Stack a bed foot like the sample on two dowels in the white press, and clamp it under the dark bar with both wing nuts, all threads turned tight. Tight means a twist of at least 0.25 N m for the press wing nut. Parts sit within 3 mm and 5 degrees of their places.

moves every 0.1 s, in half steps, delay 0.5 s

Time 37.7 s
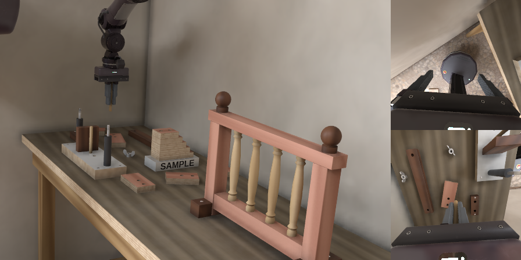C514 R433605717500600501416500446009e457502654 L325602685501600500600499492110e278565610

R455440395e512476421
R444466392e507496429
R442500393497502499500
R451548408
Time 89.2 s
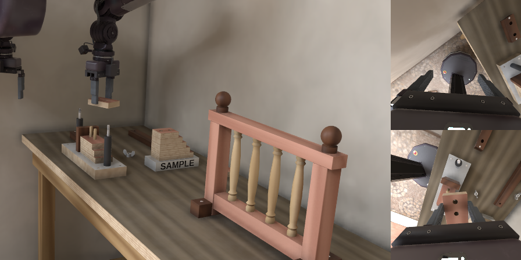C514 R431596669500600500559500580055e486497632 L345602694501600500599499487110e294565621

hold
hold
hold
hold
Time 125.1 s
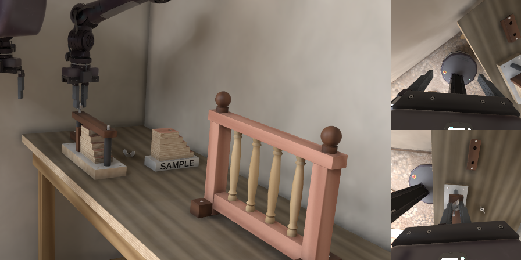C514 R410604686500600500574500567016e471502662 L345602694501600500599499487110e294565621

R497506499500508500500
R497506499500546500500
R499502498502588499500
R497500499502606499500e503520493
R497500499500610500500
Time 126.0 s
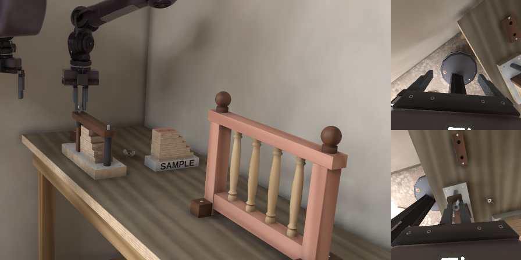C514 R410606686500600500596500529016e471506661 L345602694501600500599499487110e294565621

R497500499501610502500
R497500499500610500500e501508497
R497500499500608500500e498496504
R497500499500598500540
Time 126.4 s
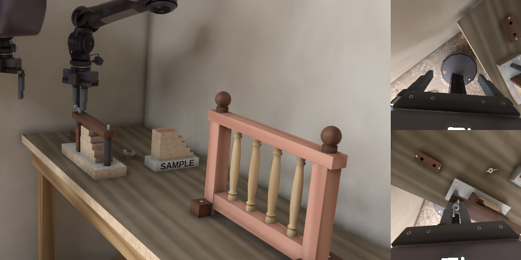C514 R410606686500600500585500448016e472510659 L345602694501600500599499487110e294565621

R497498499500562500500e500500500
R496498501502526499500
R496498501502508499500
R499498498500502500500
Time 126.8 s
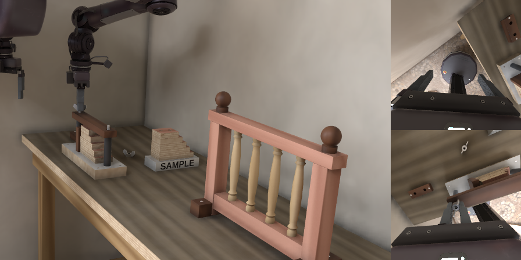C514 R410606686500600500519500402016e472511659 L345602694501600500599499487110e295565621

hold
hold
hold
hold
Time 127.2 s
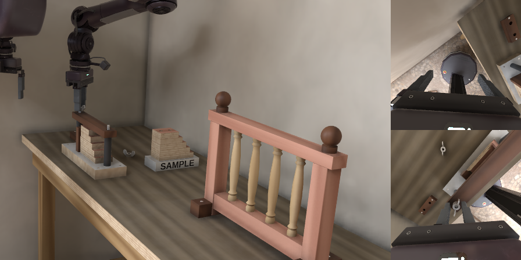C514 R410606686501600500480500402034e472510659 L345602694501600500599499487110e295565621

hold
R496490486
R497482473500498500500e505482497
R512486471500492500500e512468490
R526494474500484500500e522474476
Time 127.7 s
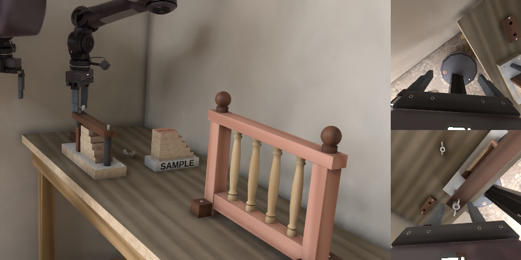C514 R410606686500600500479500402056e472510659 L345602694501600500599499487110e294565621

R524498467500480500500e522486471
R511500462500478500500
R496500464500478500500
R480500465498480501500
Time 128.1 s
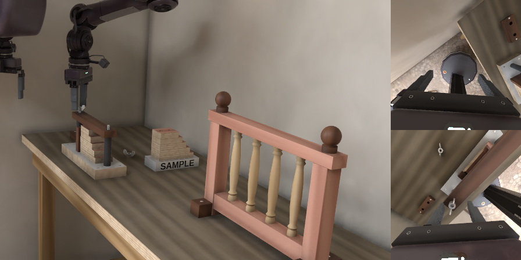C514 R410604683500600500481500402056e473509659 L345602694501600500599499487110e294565621

R467500479500480500500
R462498494499478498500
R466498513497478499500
R475500528498478501500
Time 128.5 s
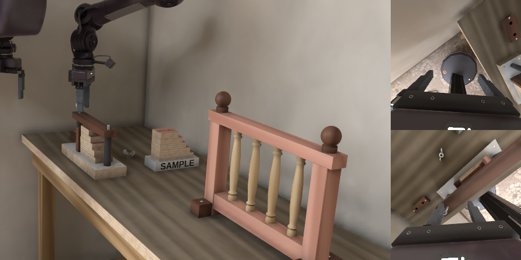C514 R414604677500600501496501400057e477505654 L345602694500600500599499487110e294565621

R491500534501478502500
R505498537501478502500
R519498536501480502500
R530498528502480499500
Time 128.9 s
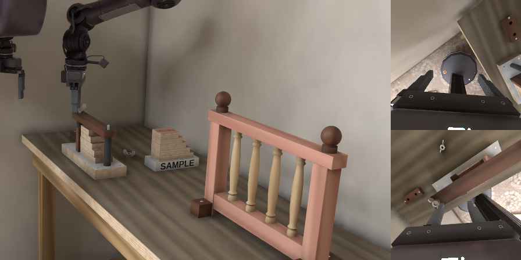C514 R408604674501600500511500401056e474506657 L345602693501600500599499487110e294565621

R539500513502480499500
R542500499502480499500
R538500485500480500500
R530500473500480500500
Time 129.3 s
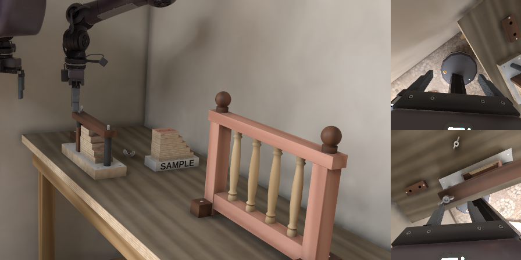C514 R408604681500600499527500404055e471505661 L345602694501600500599499487110e294565621

R516500466500480500500
R501500461499480498500
R487500466499480498500
R477500477500478500500
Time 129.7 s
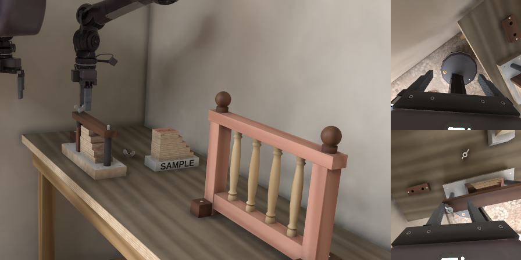C514 R416604683500600500542500409056e475503656 L345602694501600500599499487110e294565621

R468500488498478501500
R463498503500480500500
R467498519500480500500
R478498531500478500500
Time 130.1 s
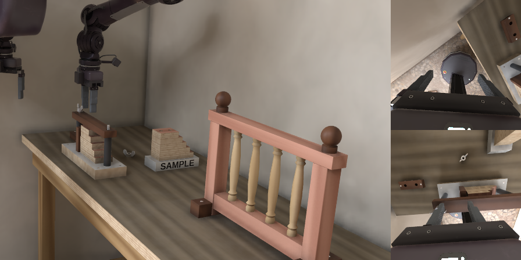C514 R419604677500600500555500417056e479502650 L345602694501600500599499487110e294565621

R489498538500478500500
R503498541500480500500
R517500537501480502500
R530500531503480501500
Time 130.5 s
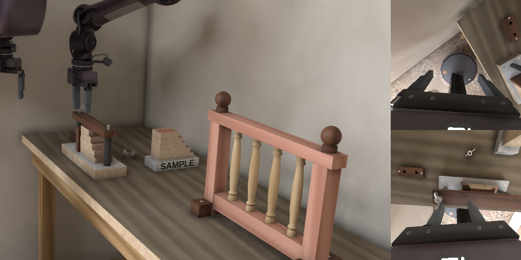C514 R413604676500600500568500426055e476503655 L345602694500600500599499487110e294565621

R537498516502480499500
R540498503500480500500
R534500487500480500500
R527500475500480500500
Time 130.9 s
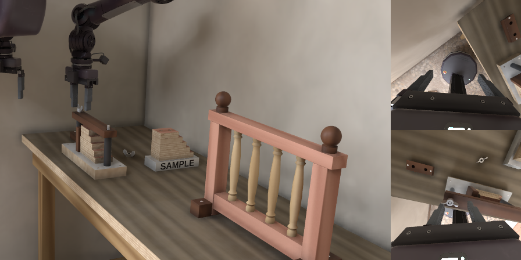C514 R412604684500600499579499439056e473503659 L345602694501600500599499487110e294565621

R514500467500480500500
R501500466499480498500
R485500469499480498500
R475500476500480500500
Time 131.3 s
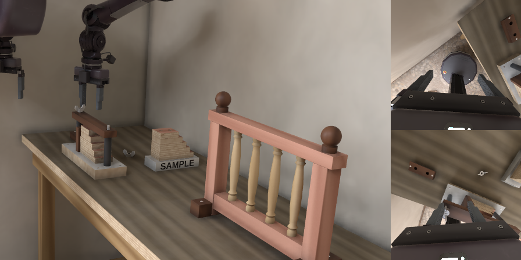C514 R420604687500600500588500452057e476501655 L345602694501600500599499487110e294565621

R478498485500486500500
hold
hold
hold
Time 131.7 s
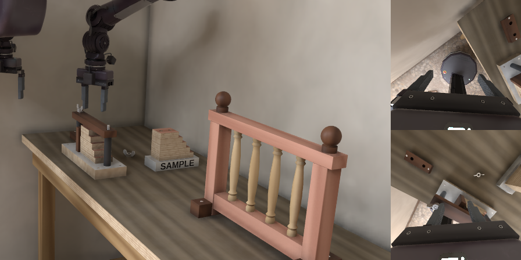C514 R422604681500600500594500465056e479500650 L345602694501600500599499487110e294565621

R483500504500492500500e490494521
R469500511500484500500
R465500520500480500500
R469500530500478500500
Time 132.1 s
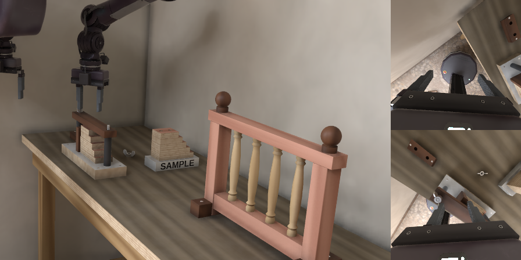C514 R419604679500600500596500473056e478500652 L345602694501600500599499487110e294565621

R483498540500478500500
R497498543501480502500
R514498539501480502500
R527498530500480500500
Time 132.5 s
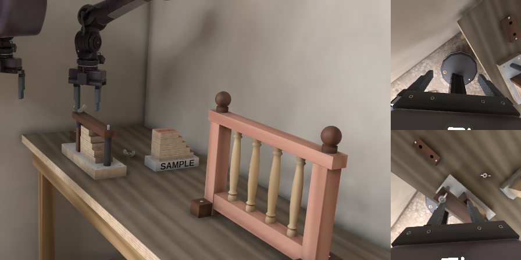C514 R416604680500600500598500480055e476499656 L345602694500600500599500487110e294565621

R534500516502480499500
R535500503502480499500
R533500488502480499500
R525500476500480500500
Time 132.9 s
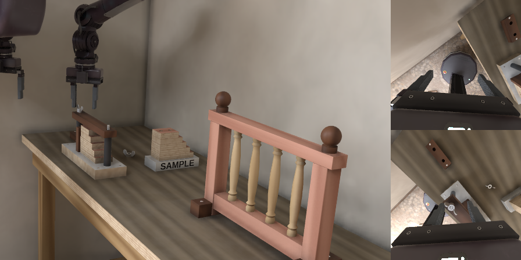C514 R413604689500600500600500497056e471499661 L345602694501600500599499487110e294565621

R512500468499480498500
R499500465499478498500
R482500469500478500500
R470498476500478500500
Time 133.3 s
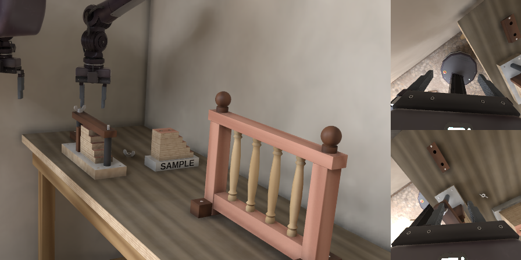C514 R420604692500600500599500512056e473497659 L345602694501600500599499487110e294565621

R463498491500480500500e479498530
R455500501498478501500e474498536
R458498516498478501500e470500539
R467498529500480500500e469500537
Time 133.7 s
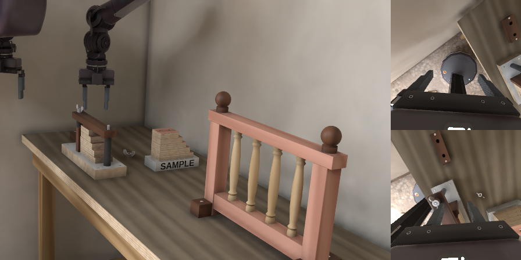C514 R422605686500600500596500528056e476496655 L345602694501600500599499487110e294565621

R481498541501480502500
R492498543501480502500
R509498539500480500500
R521500529500480500500
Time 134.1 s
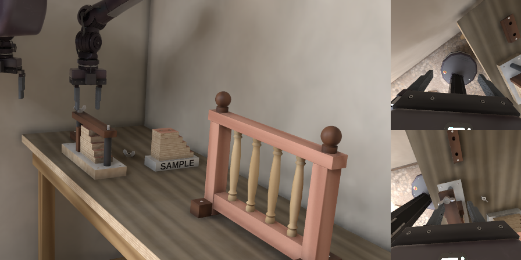C514 R415605685500600500590500543055e473496660 L345601694500600500599500487110e294565621

R532500515502480499500
R535498503502480499500
R530498487500480500500
R520500475500480500500
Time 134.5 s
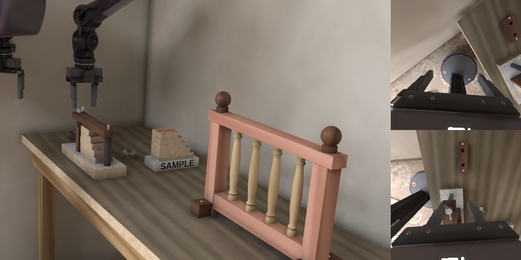C514 R412605693500600500582500557056e468496665 L345602694501600500599499487110e294565621

R510500467502480499500e517504479
R496500464500480500500e515512483
R483500466499478498500e502514499
R470500476499478498500
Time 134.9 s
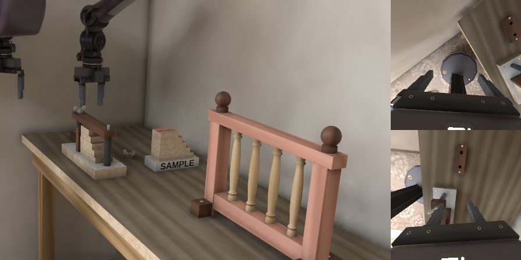C514 R417605697500600500574500568056e469494664 L345602694501600500599499487110e294565621

R457500482497478499500
R455500496498480501489
R467504498
R481508493500496500478
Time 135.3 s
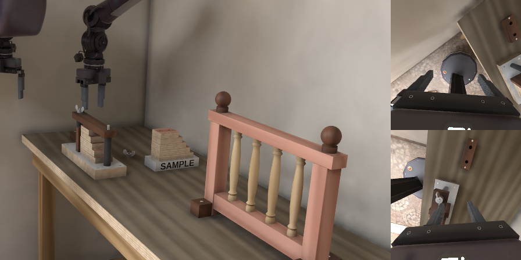C514 R419605691500600501561499579055e473495660 L345601694501600500599499487110e294565621

R491510489
R493508486500500500460
R496504491501502502460
R498500497501502502468
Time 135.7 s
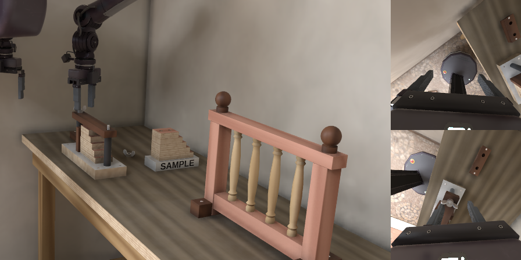C514 R412605689500600500549500587056e469496664 L345602694501600500599499487110e295565621

hold
hold
hold
R499498498500542500500
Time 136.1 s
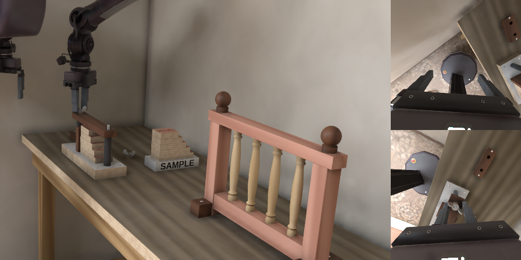C514 R410607686500600500548500588025e468497666 L345602694501600500599499487110e295565621

R499498498500584500500
R499498498500596500500
R499498498500594500500e503516493
R499498498500592500500
R499498498500588500500
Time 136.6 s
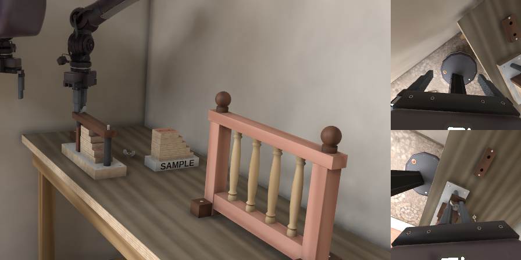C514 R410607686500600500548500588016e468498665 L345602694501600500599499487110e295565621

R497498499500584500500
R497498499500580500500
R497498499500572500500
R497498499500562500500e501510497
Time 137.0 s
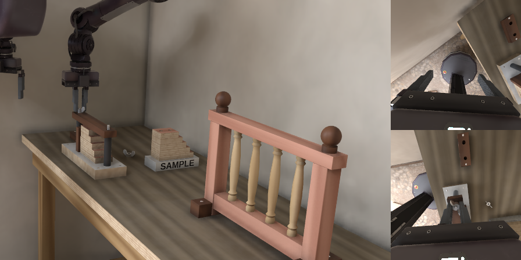C514 R410607686500600500592500539016e470502663 L345602694501600500599499487110e294565621

R497498499500538500500
R497498499500516500500
hold
hold
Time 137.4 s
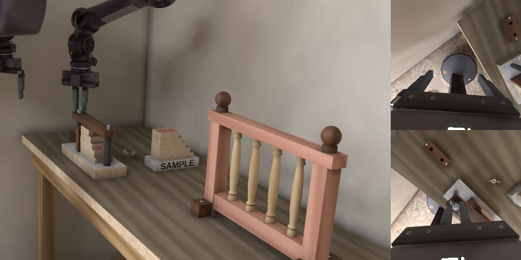C514 R410607686500600500599500483016e471506661 L345602694501600500599499487110e294564621

R497498499500502500533
R497498499500498500500
hold
hold
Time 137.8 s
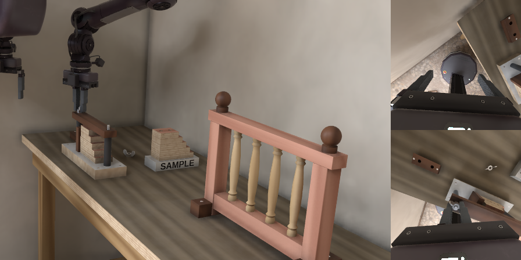C514 R410607686500600500587500451017e471507661 L345602694501600500599499487110e294565621

R499500498500500500500
hold
hold
hold
hold
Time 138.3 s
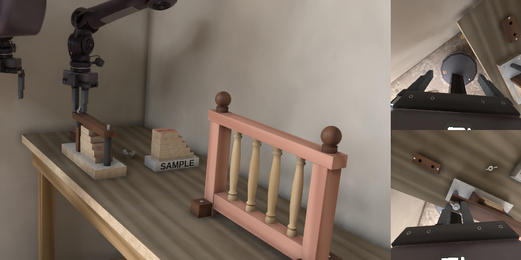C514 R410607686500600500588500452031e471507661 L345602694501600500599499487110e294565621

R499476498
R501454502
R519450521
R538460544
R559468569e513468487
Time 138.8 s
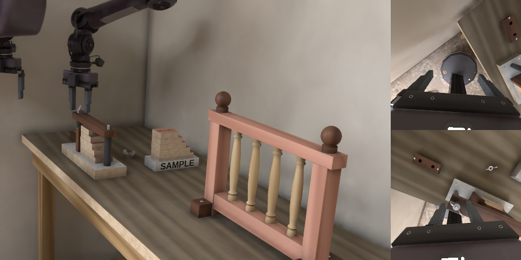C514 R410607686500600500588500452050e471507661 L345602694501600500599499487110e294565621

R572474584e506472494
R576478591e504480499
R576482591e496488508
R574484588e491488515
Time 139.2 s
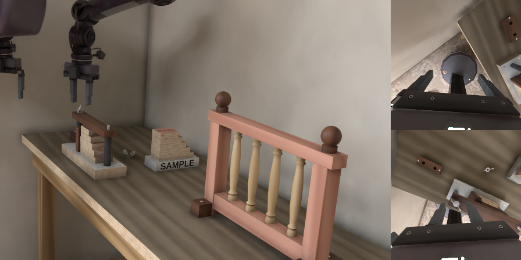C514 R410601687500600500588500452050e472503660 L345602694501600500599499487110e294565621

R570484581502500499500e484490520
R554488565e483492521 Le504504502
R536492544
R517494522
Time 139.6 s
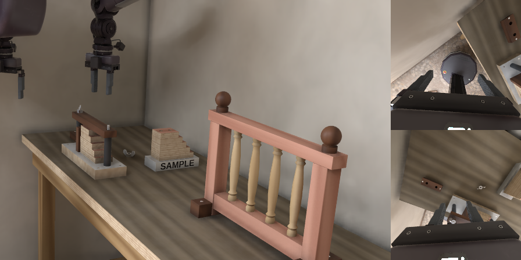C514 R427594706500600500588500452050e474498658 L345601694501600500599499487110e294565621

hold
hold
hold
B499500499
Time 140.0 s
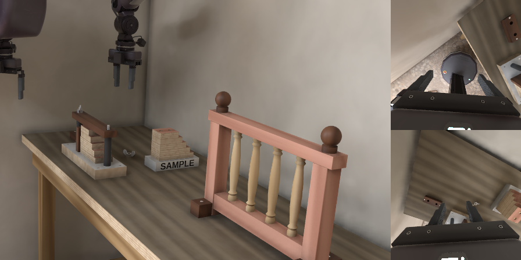C514 R442591724500600500588500452050e471496662 L345602694500600500599499487110e295566621

B491501489
B477503472
R497494492 B463506455
B456508446
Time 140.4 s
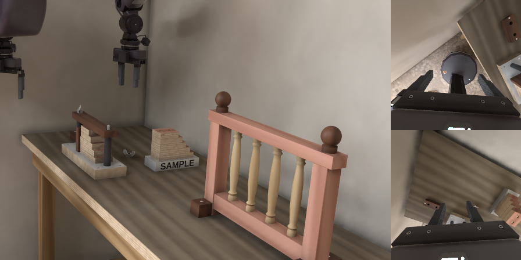C514 R444591727500600500588500452050e470495663 L345602694501600500599499487110e294565621

B457507447
B465505457
B479503474
hold
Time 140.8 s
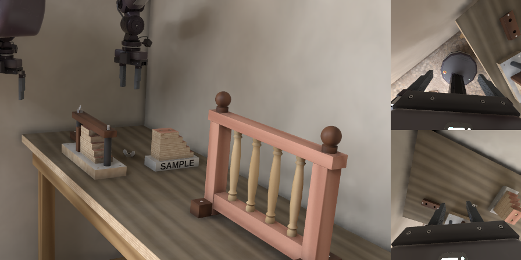C514 R447592721500600499586500448050e470495654 L346602692500600499599499484110e292565619

hold
hold
hold
hold
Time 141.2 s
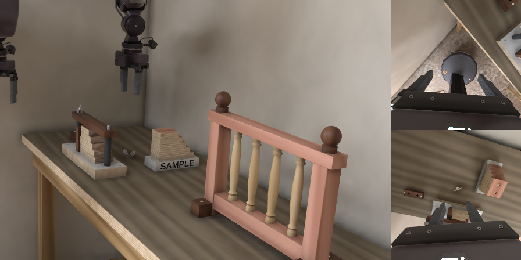C514 R450589689500600501578500437050e464495620 L347601674501600500595499470110e284565613

hold
hold
hold
hold
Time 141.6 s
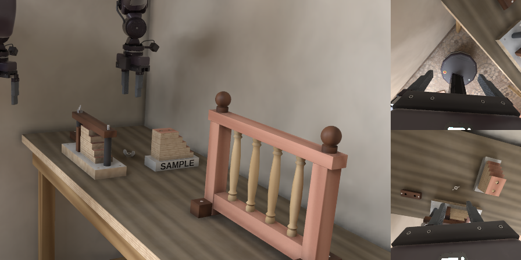C514 R452592687500600500576500435050e463495619 L348602675500600499594499467110e284565614

hold
R497526497500542500497
R497556497500584500495
R499590496500604500500
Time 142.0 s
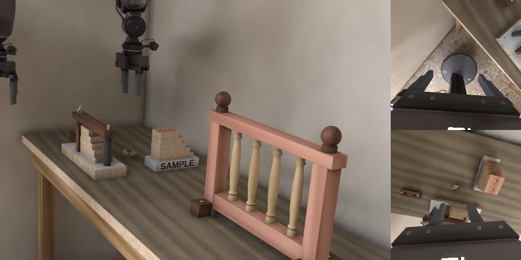C514 R451590685500600500576500435050e464495618 L347601673501600500594499467110e283565613

R500608500500604500500
R500616500500584500500
R499610499501560499495
R497586497501532499500
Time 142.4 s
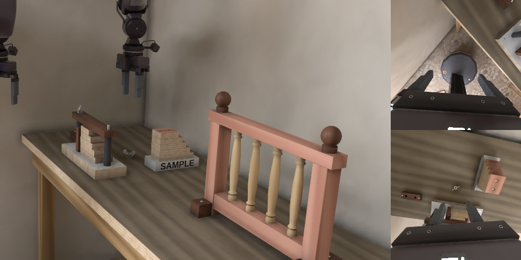C514 R452593686500600500567500426050e463497618 L347602674501600500594499467110e283565613

R499558499
R499528499
hold
R499498499
